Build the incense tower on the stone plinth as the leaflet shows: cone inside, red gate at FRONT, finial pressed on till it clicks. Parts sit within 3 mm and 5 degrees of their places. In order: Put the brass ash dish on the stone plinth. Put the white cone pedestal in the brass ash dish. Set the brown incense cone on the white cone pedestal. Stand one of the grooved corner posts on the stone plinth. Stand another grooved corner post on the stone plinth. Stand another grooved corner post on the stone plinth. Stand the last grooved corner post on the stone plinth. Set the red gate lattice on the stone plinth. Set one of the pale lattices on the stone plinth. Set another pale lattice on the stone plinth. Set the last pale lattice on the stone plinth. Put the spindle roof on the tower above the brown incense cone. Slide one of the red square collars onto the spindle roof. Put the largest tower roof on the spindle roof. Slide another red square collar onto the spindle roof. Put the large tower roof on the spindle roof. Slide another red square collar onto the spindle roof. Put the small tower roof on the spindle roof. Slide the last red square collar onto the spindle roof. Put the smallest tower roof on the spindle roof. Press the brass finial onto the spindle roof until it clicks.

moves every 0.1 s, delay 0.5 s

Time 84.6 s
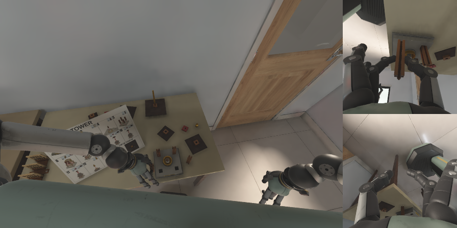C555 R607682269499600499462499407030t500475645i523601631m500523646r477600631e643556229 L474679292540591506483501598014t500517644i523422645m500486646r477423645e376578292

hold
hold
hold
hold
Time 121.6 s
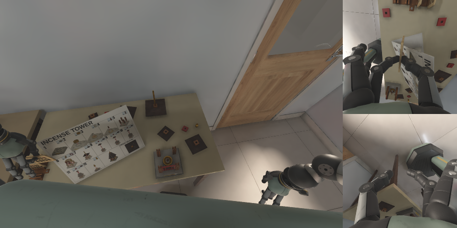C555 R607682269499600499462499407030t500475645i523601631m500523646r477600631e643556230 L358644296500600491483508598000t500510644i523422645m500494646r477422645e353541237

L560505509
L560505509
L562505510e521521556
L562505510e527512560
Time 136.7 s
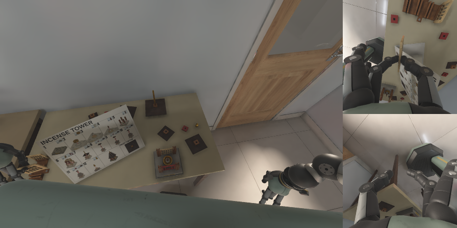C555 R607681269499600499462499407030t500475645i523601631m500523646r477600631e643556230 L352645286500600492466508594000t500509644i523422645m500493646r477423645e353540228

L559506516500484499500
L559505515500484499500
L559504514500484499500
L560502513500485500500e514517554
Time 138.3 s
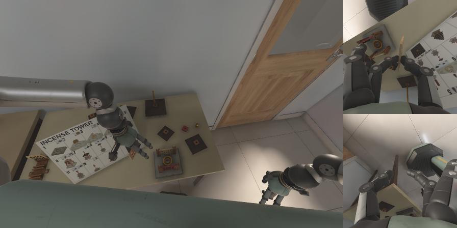C555 R607681269499600499462499407030t500475645i523601631m500523646r477600631e643556229 L458648307508600498405508530000t500509644i523422645m500493646r477423645e384553307

L543519499500486499500
L524520499501492499500
L506518499
L497511499
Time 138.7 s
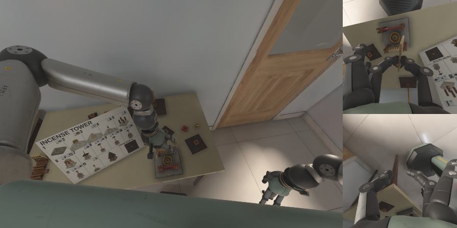C555 R607682269499600499462499407030t500475645i523601631m500523646r477600631e643556229 L485651308508600499400508505000t500509644i523422645m500493646r477423645e412553322

L497502499500500500500
L499499499
hold
L499500499500500499500
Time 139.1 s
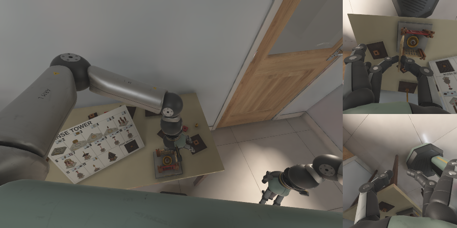C555 R606682268499600499462499407030t500475645i523601631m500523646r477600631e642556229 L503659308508600501401509486000t500509644i523422645m500493646r477423645e431561325

L498501499501500498500
L498503499502500497500
L498503499
L499503499
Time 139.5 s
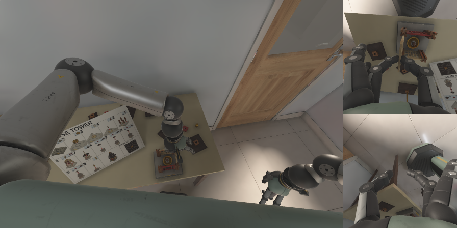C555 R607682269499600499462499407030t500475645i523601631m500523646r477600631e643556229 L504662308508600501401509486000t500509644i523422645m500493646r477423645e432563325

L500503499
L500502499
L499501499
L498502499
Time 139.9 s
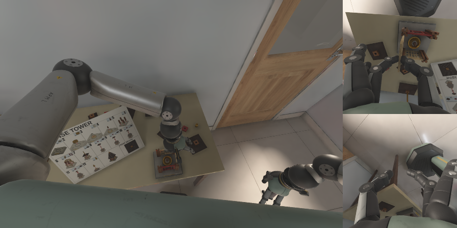C555 R607682269499600499462499407030t500475645i523601631m500523646r477600631e642556229 L503663308511599502402511486000t500509644i523422645m500493646r477423645e430564325

L498502499
L499501499
L499501499
hold
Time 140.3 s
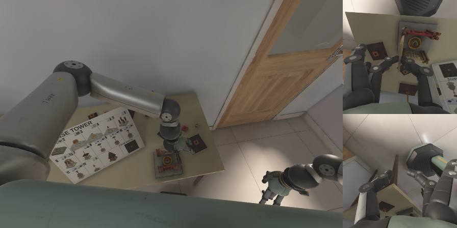C555 R607682269499600499462499407030t500475645i523601631m500523646r477600631e642556229 L503664308511599503402512486000t500509644i523422645m500493646r477423645e430565324

hold
L499499499
L500497499
L500497499501500500500
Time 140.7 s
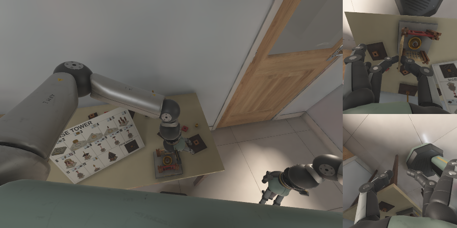C555 R607682269499600499462499407030t500475645i523601631m500523646r477600631e643556229 L504665308511599503402512486000t500509644i523422645m500493646r477423645e430566324

L498498498
hold
L498500499
L499501499
L499502499
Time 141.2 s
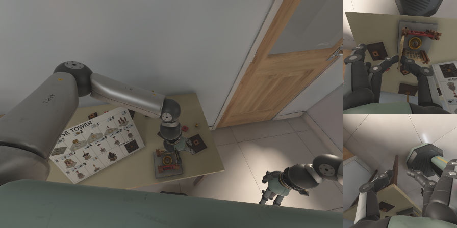C555 R607682269499600499462499407030t500475645i523601631m500523646r477600631e642556229 L504664308511599503402512486000t500509644i523422645m500493646r477423645e430565324

L499502499e502498501
hold
hold
hold
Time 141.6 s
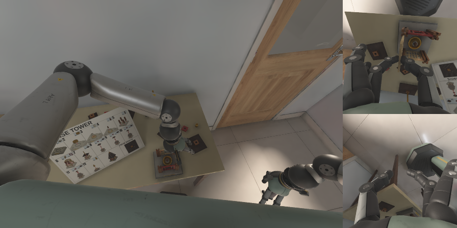C555 R607682269499600499462499407030t500475645i523601631m500523646r477600631e642556229 L503664308511599504402512486000t500509644i523422645m500493646r477423645e430565324

L500499499
L500497499
L500497499501500500500
L498498499502500500500
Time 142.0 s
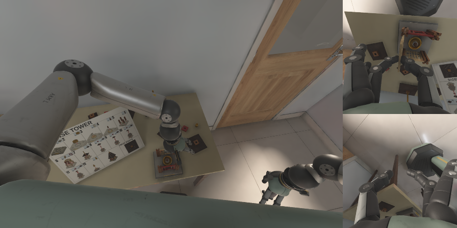C555 R607681269499600499462499407030t500475645i523601631m500523646r477600631e642556229 L503664308511599504402512486000t500509644i523422645m500493646r477423645e430564325

L498500499
hold
L499501499
L499501499
L499501499
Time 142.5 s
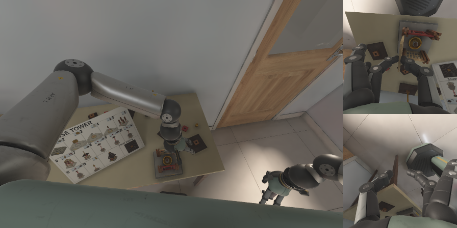C555 R607681269499600499462499407030t500475645i523601631m500523646r477600631e642556229 L504664308511599504402512486000t500509644i523422645m500493646r477423645e431564325

L499502499
hold
hold
L499499499
